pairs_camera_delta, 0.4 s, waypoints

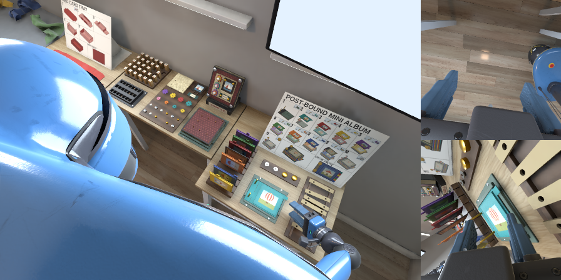R 338 283 829, -41 -38 83, 13 88 46, 46. L -467 -93 887, 0 47 88, 84 47 -25, 94. Base. Camera 938, 0 -47 -88

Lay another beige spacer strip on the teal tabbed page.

R: position x=+26 y=+2 z=+1 rotation rx=-16.0 ry=+7.0 rz=+11.2 grip=-1 | L: position x=+0 y=+0 z=+0 | base forward=+0 left=+0 turn_left=+0.0
